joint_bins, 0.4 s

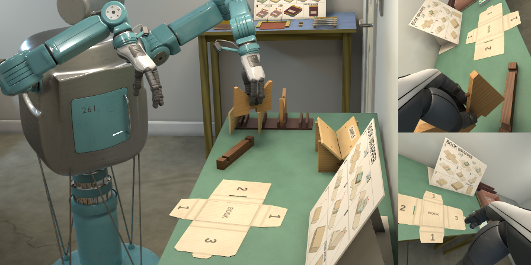R joints 119 19 -72 88 -111 100 -116, 585 -59 276, 0 0 -100, 100 0 0, 96, tips 15 -12 123, 21 106 124, 4 106 125. L joints -15 119 32 111 101 -56 27, 515 335 160, -14 3 -99, -97 20 14, 6, tips 16 -36 124, 22 -57 125, 4 -57 126. Torso joints 192. Base. Camera 2028 -837 777, -79 51 -35, 56 83 -6

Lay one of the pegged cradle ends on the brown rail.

128 128 128 128 128 128 128 255 128 128 128 128 128 128 128 128 128 93 159 157 113 161 146 76 0 128 128 128 128 128 128 128 128 128 128 128 128 128
